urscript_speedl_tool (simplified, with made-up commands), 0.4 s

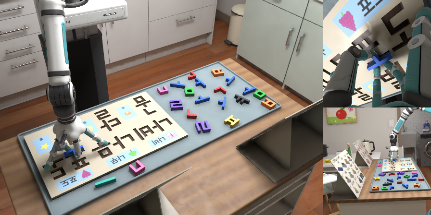R -293 853 773, 0 100 0, -54 0 84, 32, tips 0 -24 147, 106 -34 136, 14 20 147, -14 19 147, -104 -34 137. Base. Camera 1698, 1 65 76, 100 -1 0

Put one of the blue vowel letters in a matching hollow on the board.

speedl(in_tool([-0.003, 0.001, 0.000, 0.00, 0.00, 0.00]), a=5)
rq_move(210)
set_thumb([0.000, 0.000, 0.000])
set_index([0.000, 0.000, 0.000])
set_middle([0.000, 0.000, 0.000])
set_ring([0.000, 0.000, 0.000])
set_little([0.000, 0.000, 0.000])
set_base([0.000, 0.000, 0.000])
